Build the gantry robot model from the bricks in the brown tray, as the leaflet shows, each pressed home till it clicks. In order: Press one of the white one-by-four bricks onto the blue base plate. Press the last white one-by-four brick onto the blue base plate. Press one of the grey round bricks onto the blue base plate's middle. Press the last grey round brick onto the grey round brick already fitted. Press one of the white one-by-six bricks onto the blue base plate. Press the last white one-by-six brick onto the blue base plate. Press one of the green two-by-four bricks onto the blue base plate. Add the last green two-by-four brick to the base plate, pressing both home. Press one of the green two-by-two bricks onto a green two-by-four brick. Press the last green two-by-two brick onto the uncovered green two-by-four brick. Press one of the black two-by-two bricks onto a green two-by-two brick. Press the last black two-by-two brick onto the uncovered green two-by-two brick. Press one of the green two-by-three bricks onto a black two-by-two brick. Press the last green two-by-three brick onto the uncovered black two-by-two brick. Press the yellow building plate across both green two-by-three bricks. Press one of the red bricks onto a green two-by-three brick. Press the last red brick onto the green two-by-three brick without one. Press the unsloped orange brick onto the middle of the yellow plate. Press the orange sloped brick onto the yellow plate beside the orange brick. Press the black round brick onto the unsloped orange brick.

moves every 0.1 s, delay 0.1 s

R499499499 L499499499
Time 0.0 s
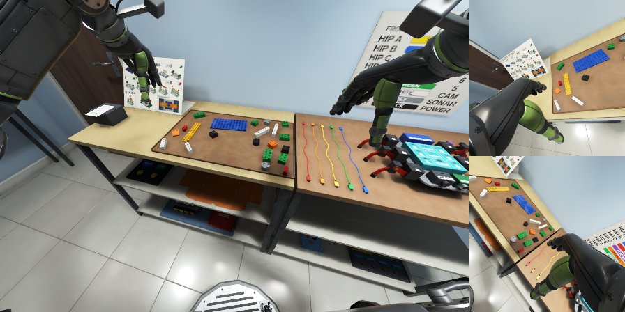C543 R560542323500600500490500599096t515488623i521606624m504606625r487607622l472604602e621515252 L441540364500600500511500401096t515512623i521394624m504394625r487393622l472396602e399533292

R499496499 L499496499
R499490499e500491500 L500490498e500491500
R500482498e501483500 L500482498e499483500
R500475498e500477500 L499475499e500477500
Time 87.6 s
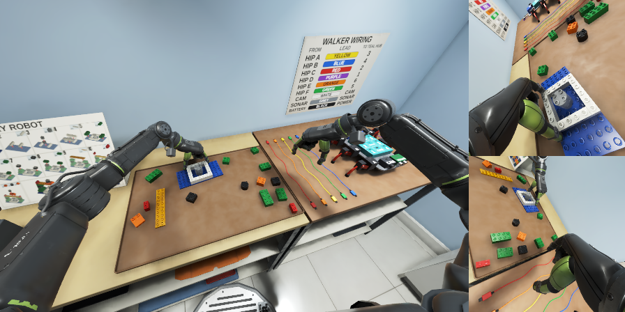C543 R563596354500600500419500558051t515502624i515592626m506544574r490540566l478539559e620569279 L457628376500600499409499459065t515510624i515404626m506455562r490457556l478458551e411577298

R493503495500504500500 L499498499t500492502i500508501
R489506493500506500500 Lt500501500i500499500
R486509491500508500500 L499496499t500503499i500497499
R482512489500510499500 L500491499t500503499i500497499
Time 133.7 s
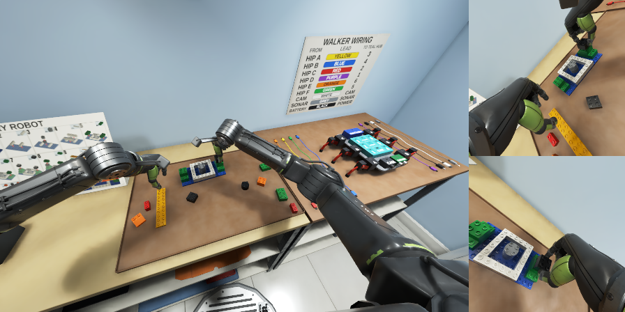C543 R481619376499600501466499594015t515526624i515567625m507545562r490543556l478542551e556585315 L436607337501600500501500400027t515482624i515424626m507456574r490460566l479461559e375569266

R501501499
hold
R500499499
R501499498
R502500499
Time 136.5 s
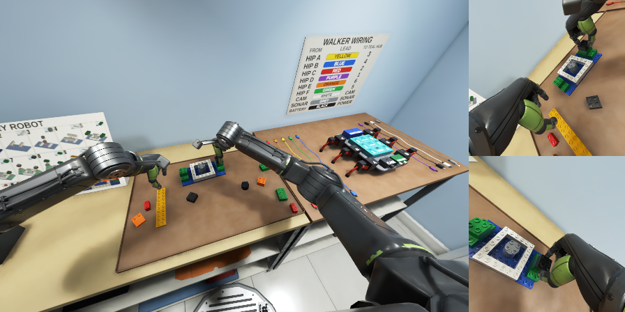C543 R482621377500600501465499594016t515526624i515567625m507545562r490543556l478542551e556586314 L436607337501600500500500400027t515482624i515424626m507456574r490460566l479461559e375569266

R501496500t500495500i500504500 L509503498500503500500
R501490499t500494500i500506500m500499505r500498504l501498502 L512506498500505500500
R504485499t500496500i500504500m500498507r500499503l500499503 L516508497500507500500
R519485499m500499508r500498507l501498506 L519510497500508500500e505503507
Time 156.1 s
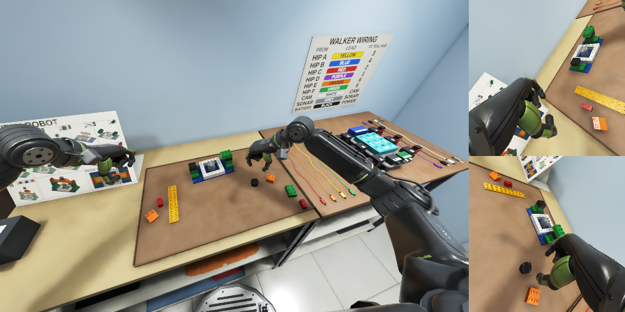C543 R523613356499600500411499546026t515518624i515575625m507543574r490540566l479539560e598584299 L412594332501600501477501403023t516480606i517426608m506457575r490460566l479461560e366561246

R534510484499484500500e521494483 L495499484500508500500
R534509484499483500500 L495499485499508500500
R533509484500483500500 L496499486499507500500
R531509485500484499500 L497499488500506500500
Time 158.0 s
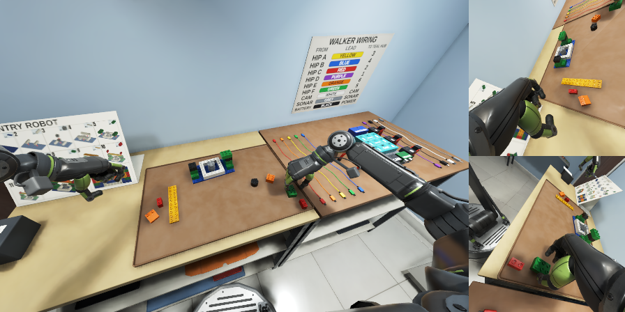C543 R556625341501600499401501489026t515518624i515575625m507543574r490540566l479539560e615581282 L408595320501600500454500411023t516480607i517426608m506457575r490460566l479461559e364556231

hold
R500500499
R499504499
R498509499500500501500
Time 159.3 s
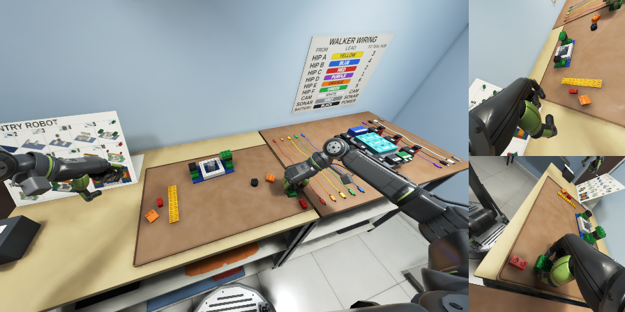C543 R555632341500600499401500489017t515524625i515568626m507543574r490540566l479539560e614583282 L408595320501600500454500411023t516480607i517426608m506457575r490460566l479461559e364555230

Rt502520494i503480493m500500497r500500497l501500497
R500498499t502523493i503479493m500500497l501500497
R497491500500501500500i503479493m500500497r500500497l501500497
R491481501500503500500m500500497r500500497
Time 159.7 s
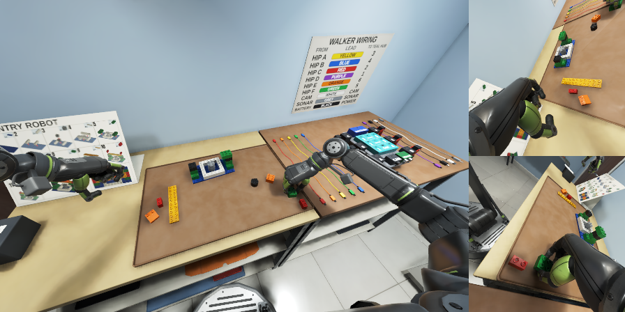C543 R555632341500600499401500489015t515526624i515566625m507544571r490540563l479539557e614583282 L408595320501600500454500411023t516480607i517426608m506457575r490460566l479461559e364555230

R482468503500507500500m500500497l500500498
R472459505500511500500m500500497r500500497l500500498
R459463508500515500500
R447471511500519500500m500500497r500501497l500501498
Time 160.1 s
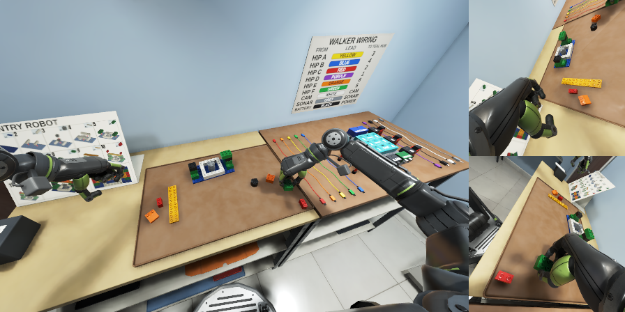C543 R548620343500600499400500499014t515526624i516566625m507544568r491540560l479539554e613581286 L408595320501600500454500411023t516480607i517426608m506457575r490460566l479461559e364555231

R441480513500522500500e474501529
R438486514501523500500m500500497l500501498
R437492514501524500500m500501498r499501499
R437495514501524501500
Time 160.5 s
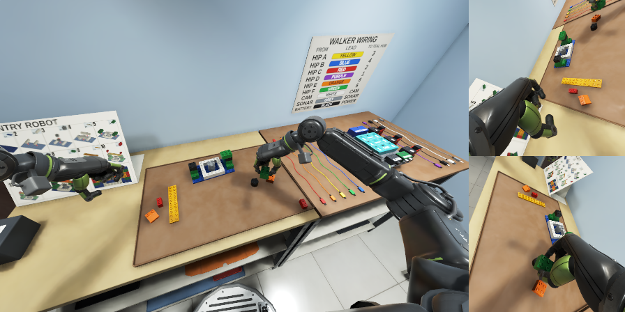C543 R523610349500600499404501529014t515526624i515566625m507544565r491541557l479540552e602582298 L408595320501600500454500411023t516480607i517426608m506457575r490460566l479461559e364555230

R437497514501524501500
R437498515500524501500m500501499r500501499l500501499
R437499515500524500500
R437500515501524500500
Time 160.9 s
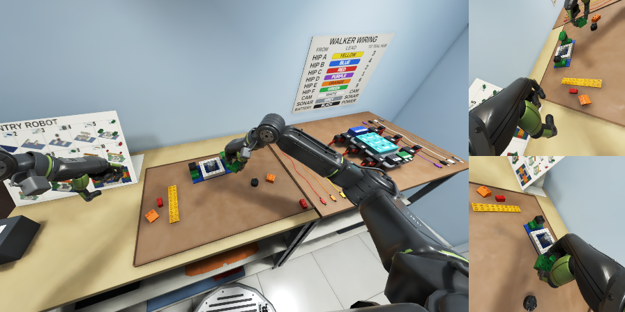C543 R496608355499600499420500560015t515526624i515566625m507545563r490542557l478541551e581584310 L408595319501600500454500411023t516480607i517426608m506457575r490460566l479461559e364555230

R438500515501524500500
R440501514501523501500
R447501512501521501500
R456503510501517500500
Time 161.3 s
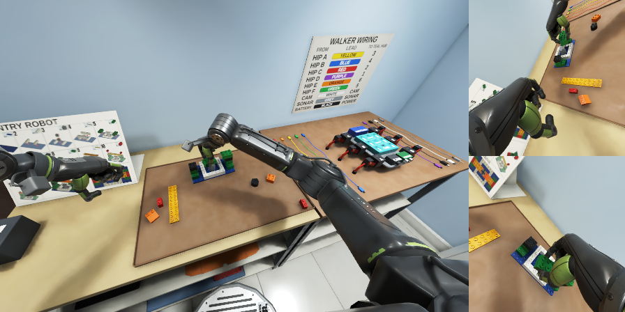C543 R469608362499600500445500584015t515526624i515566625m507545562r490542556l478542551e553582316 L408595319501600500454500411023t516480607i517426608m506457575r490460566l479461559e365555230

R471507507501512500500e464488499
R486510504501507500500e483490500
R497507502e494494501
hold
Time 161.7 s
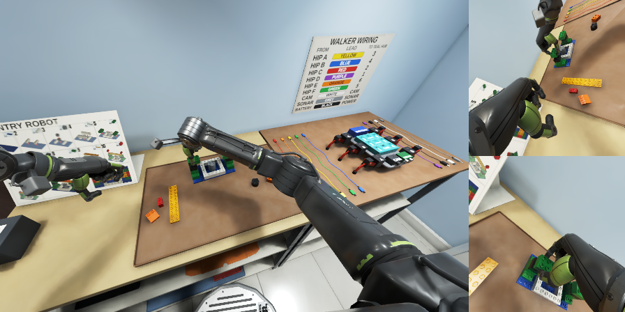C543 R455611365499600501462499592015t515526624i515566625m507545562r490542556l478542551e537577316 L408595319501600500454501411023t516480607i517426608m506457575r490460566l479461559e365555230

hold
R501499499
R501500499
R501502500500501499500
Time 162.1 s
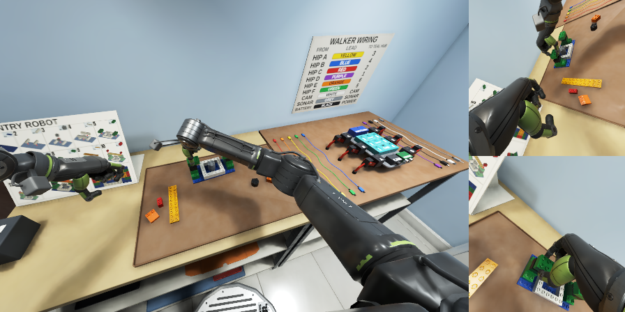C543 R455612365498600501462498592015t515526624i515566625m507545562r490542556l478542551e537577316 L408595319501600500454501411023t516480607i517426608m506457575r490460566l479461559e365555230

R501505501e496495501
R501504500500500499500e498493502
R502502500e500493502
R501501499e498494502
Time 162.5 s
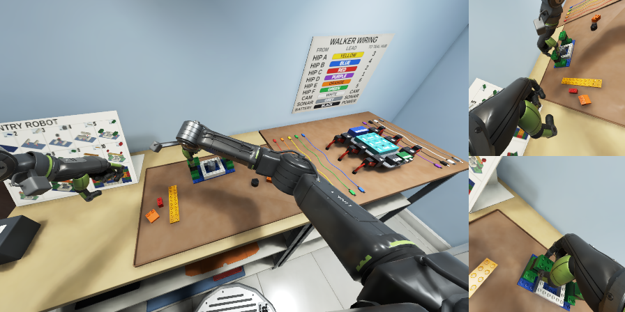C543 R454614366500600501463499593015t515526624i515566625m507545562r490542556l478542551e537576317 L408595319501600500454501411023t516480607i517426608m506457575r490460566l479461559e365555230

Re498494502
hold
R502500498e500494502
hold
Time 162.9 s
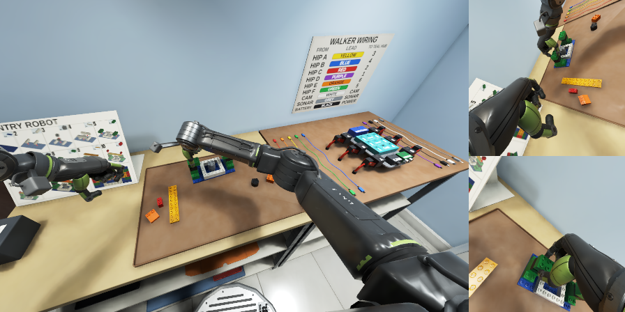C543 R454614366500600501462499593015t515526624i515566625m507545562r490542556l478542551e537574317 L408595319501600500454501411023t516480607i517426608m506457575r490460566l479461559e365555230

R503500499
R502501500
R502501501
R501501500
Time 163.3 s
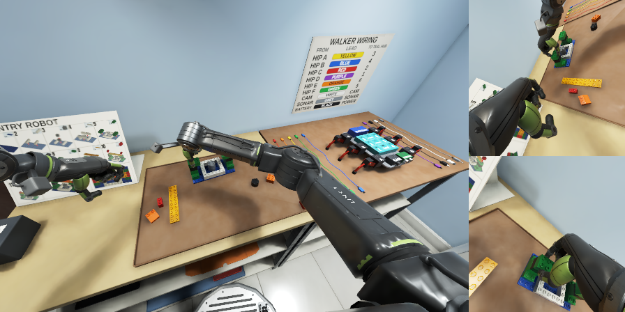C543 R455614366500600501462499593015t515526624i515566625m507545562r490542556l478542551e538572318 L408595319501600500454501411023t516480607i517426608m506457575r490460566l479461559e365555230

R501502500
R501504499
R501506499
R502508499
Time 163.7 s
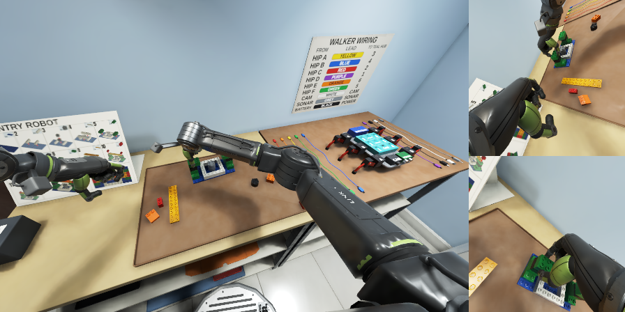C543 R454615366500600501462499593015t515526624i515566625m507545562r490542556l478542551e537573318 L408595320501600500454501411023t516480607i517426608m506457575r490460566l479461559e365555231

R502510500
R502511500
hold
R503507499
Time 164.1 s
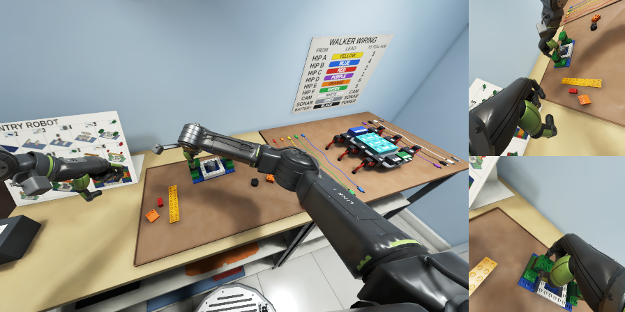C542 R454616366500600501462499593015t515526624i515566625m507545562r490542556l478542551e537573318 L408595320501600500454501411023t516480607i517426608m506457575r490460566l479461559e364556231

R503507500
R502503499
R501500499499501499500
R500500499
hold
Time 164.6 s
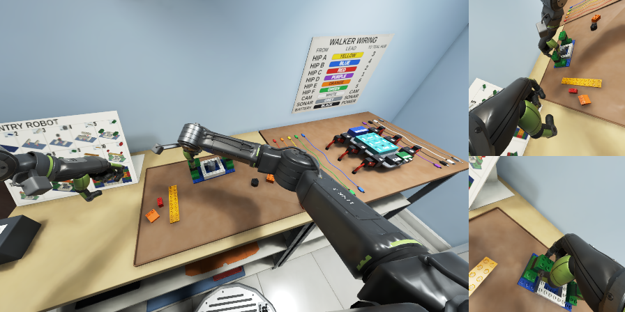C543 R455616366500600501463499593015t515526624i515566625m507545562r490542556l478542551e537573318 L408595320501600500454501411023t516480607i517426608m506457575r490460566l479461559e365556231

R501500498
hold
Rt502517496i502485496r500501500
R501499499t501506499i501495499 L504500500500501500500
R501498499t500499500i500501500r500499500 L506501500500503500500
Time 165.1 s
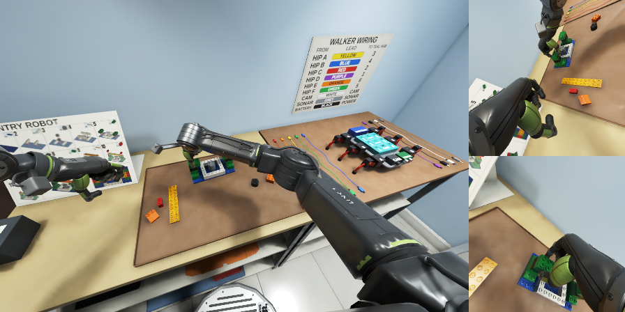C543 R455616366500600501463499593016t515526624i515567625m507545562r490542556l478542551e537573317 L408595319501600500454501411023t516480607i517426608m506457575r490460566l479461559e365555230

R501497499t500497500i500503500r500499500 L506502500500504500500
R501495499t500495500i500504500 L506503500500504500500
R501488499 L510506501500505500500
R503482498i500502500m500499502r500500502l500499501 L514509502500507500500
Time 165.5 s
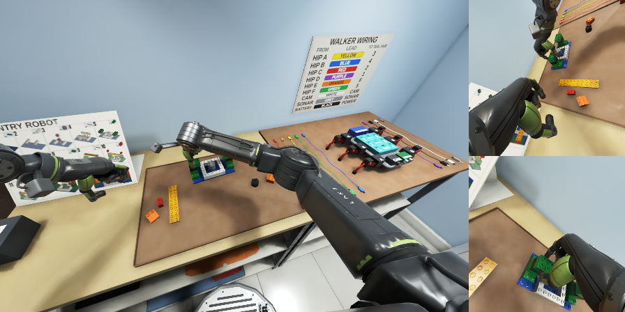C543 R455614366500600500463500593022t515522624i515570625m507545562r490542556l478542550e537573317 L411597320501600500449500414023t516480607i517426608m506457575r490460566l479461559e365556232

R516479496i500502500m500498506l501498505 L515512502500509500500
R531481494500502500500m500498507r500499506l500499504 L516513502500510500500
R548491492500503500500m500499507r500499504l501498504e545501504 L518513503500511500500
R559503489500504500500i500501500m500500506l500499504e555508500 L520514503500511500500
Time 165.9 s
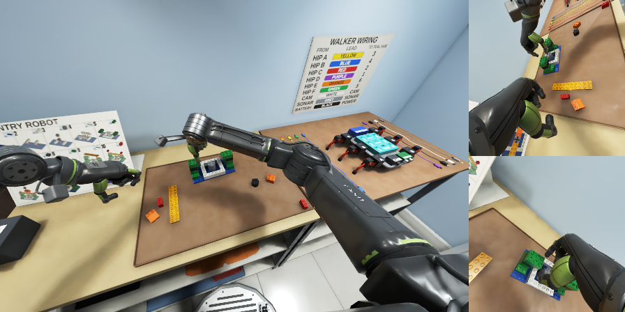C543 R463607364500600501465499594023t515520624i515573625m507543569r490541560l478540555e544571319 L417602321501600500438500422023t516480607i517426608m506457575r490460566l479461559e365559236

R564509487499504500500r500500502l500499504e559511495 L520516503500512500500
R564511485499504500500l500501503e559510490 L520517503500513501500
R563511483499504500500r500500502l501500502 L520517503500512500500
R562511481499504500500r500500502 L520516503500512500500
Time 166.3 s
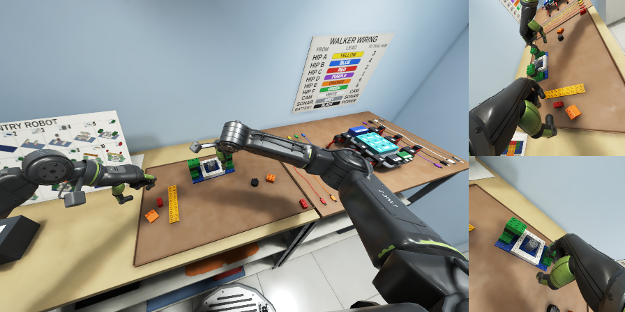C543 R489610359500600501470499595024t515520624i515573625m507543574r490541563l478539559e568574317 L425609323500600499424500434023t516480607i517426608m506457575r490460566l479461559e366564243

R562511480499504500500 L519516503501512500500
R562511478499503500500r500500502 L519516503501512500500e506508517
R561511476499503500500 L518515503500511500500e507508518
R560510475499504500500 L517513503500510500500
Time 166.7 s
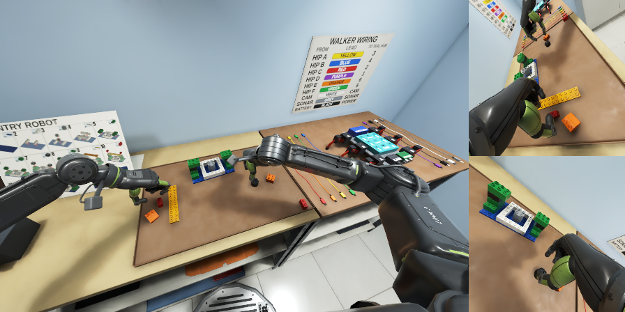C543 R515615350499600501475499597024t515520624i515574625m507543574r490540565l479539560e593577306 L433617324501600500414501449023t516480607i517426608m506457575r490460566l479461559e369569251

R559510474499504500500 L515512502500509500500
R558510473499503500500e548483451 L513510501500508500500
R557509473500503500500 L511509501500507500500
R555508473500503500500 L510509501500506500500
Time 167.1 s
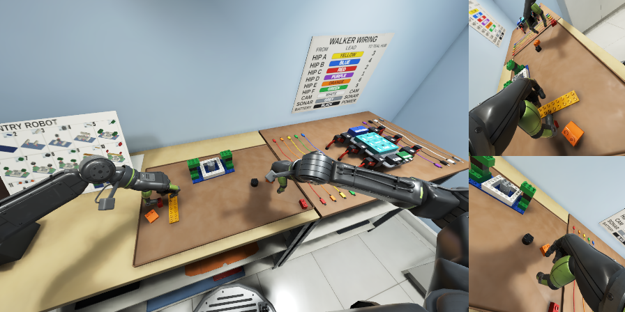C543 R541620339499600500480499598024t515520624i515574625m507543574r490541566l479539560e615573287 L439622326501600499408500461023t516480607i517426608m506457575r490460566l479461559e371573257

R548508475499503500500 L508507501500505500500
R539507480499503500500 L505504500500503500500
R528505486 L503504500501502500500
R517504491500501500500 L502504500501502500500
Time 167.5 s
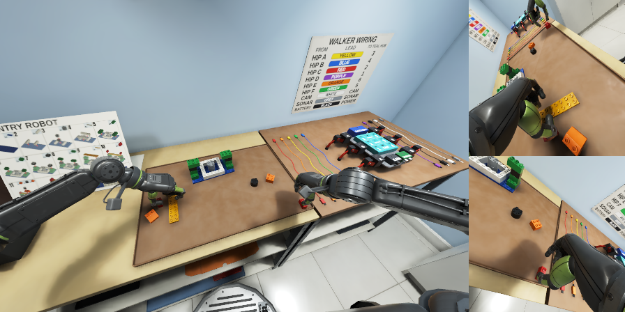C543 R560623330499600500484500599024t515520624i515574625m507543574r490541566l479539560e627562266 L441625326501600499406500466023t516480607i517426608m506457575r490460566l479461559e373575261

R508502495 L501502500
hold
hold
hold
hold
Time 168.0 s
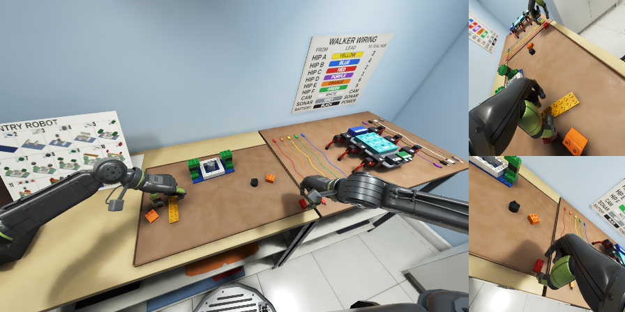C543 R563624328499600500485500599024t515520624i515574625m507543574r490541566l479539560e629559260 L442626327501600500405501468023t516480607i517426608m506457575r490460566l479461559e374576261

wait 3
R500505500500499500500 L499508500
R501510501 L499517500500500501500
R500513501501499499500 L500522500
R500513500 L500521500
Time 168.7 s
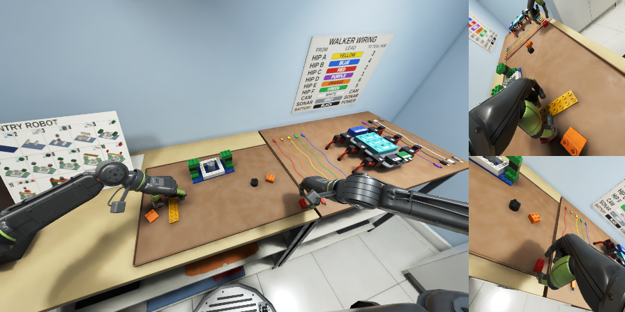C543 R563626329499600500484500599024t515520624i515574625m507543574r490541566l479539560e629560261 L442630327500600500405500468023t516480607i517426608m506457575r490460566l479461559e374577261

R500510499500500500500 L500515499
R500504499 L499507499
hold
L499502498i499499501
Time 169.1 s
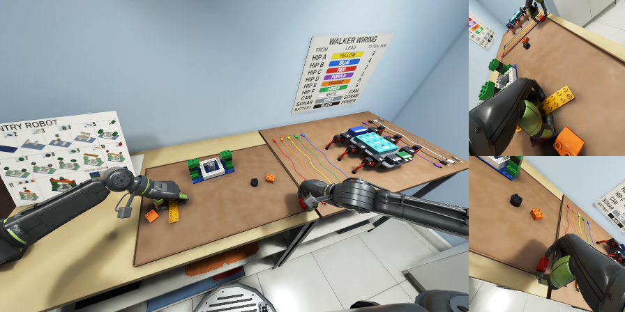C543 R563631329500600500484500599024t515520624i515574625m507543574r490541566l479539560e628561262 L442636327500600500405500468023t516480606i517427607m506457575r490460566l479461559e375580261

R499500500t500505500i500496500 Lt501495500i500504501
hold
hold
Rt500505500i499496500 Lt500497500i500504501
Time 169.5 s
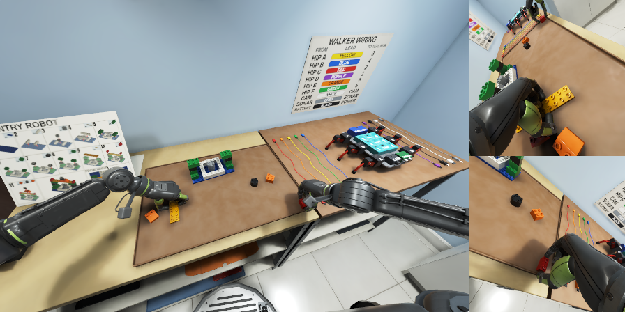C543 R563631329500600500484500599020t515522624i515570625m507543574r490541566l479539560e628561262 L442636327500600500405500468018t517476606i517429607m506457575r490460566l479461559e375580262

Li500504501
Rt500504500i500496500 Lt500501500i501504501
Rt500501500i501500500 L498503499t500501499i500502499m500500499r500500499
Rt501506499i501495499l500500499 Lt501497498i501504498m500500497r500500497l500500498
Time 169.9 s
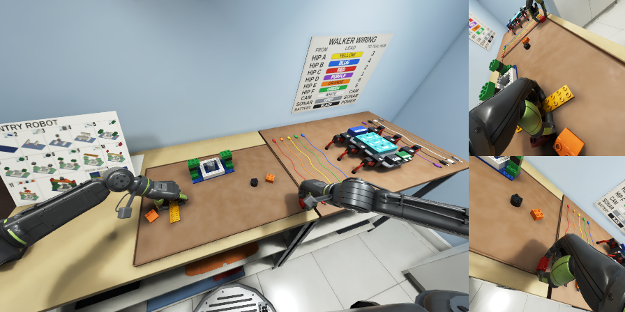C543 R563631329500600500484500599018t515523625i515568625m507543574r490541566l479539560e628561262 L442636327500600500405500468016t517476607i517431607m506457575r490460566l479461559e375580262

Rt501512497i501490497m500500497r500500497l500500498 Lt501493498i501506498
Rt501516496i501486496l501500497 Lm500500497r500500497l501500497
Ri502488497m500500497 Lt501493499i501507499m500500497r500500497
Rm500500497r500500497l501501497 Lm500500497r500500497l501499497
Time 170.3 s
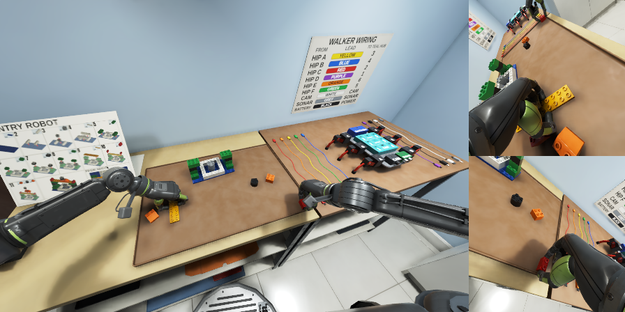C542 R563631329500600500484500599016t515524624i515566625m507543571r491540563l479539557e628561262 L442636327500600500405500468015t517475606i518432606m506457571r490460563l479461557e375580262

Rm500500497 Lt501493498m500500497r500500497
Rm500500497r499500497l500500498
Rt502515496m500500497r499500497l500500498 Lt501492498m500500497r500499497l500500498
hold
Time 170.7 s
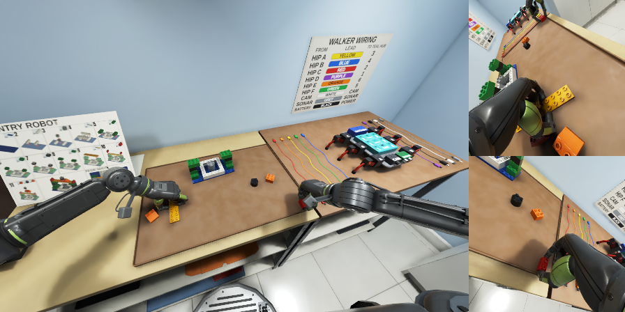C542 R563631329500600500484500599016t515524624i516566625m507543567r490540560l479539555e628561262 L442636327500600500405500468015t517475606i518432607m506457568r490460560l479460554e375580262

Rm500500497r500501497l500501498 Lm500500497l500500498
L499501499
L502494502500497500500m500499498r499499498l500499499
Ri501489497m500501498r500501499l500501499 L505484507500492500500
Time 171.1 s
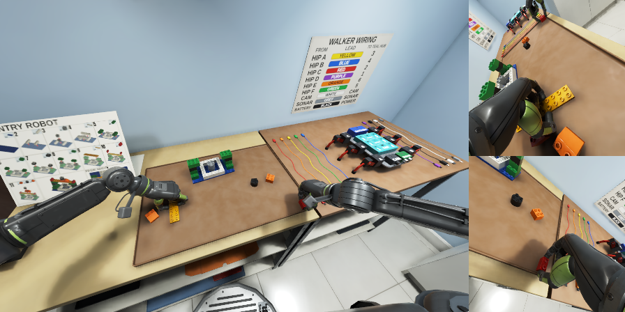C542 R563631329500600500484500599016t515524624i516566625m507544564r490541557l479540552e628561262 L442636327500600500406500467015t517474606i518432607m506457564r490459558l479460552e375580262

L510468515500486500500
L515456521500480500500i501508497m500499499r500498499l500499499
Rt503515497r500501499l500501499 L520453526500474500500
L523457529501470500500
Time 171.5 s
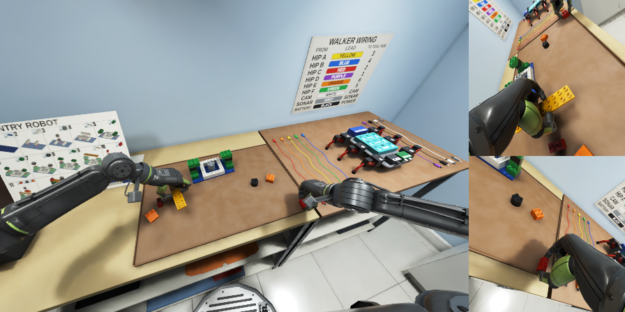C543 R563631329500600500484500599016t515524624i516566625m507545563r490542557l478541551e629561262 L447622334500600500416500446016t517474607i517432607m506455563r490458556l478459551e376577266

L524466531501469500500e518490532
L523476531500469500500
L523485531500468500500
L524491531500468500500
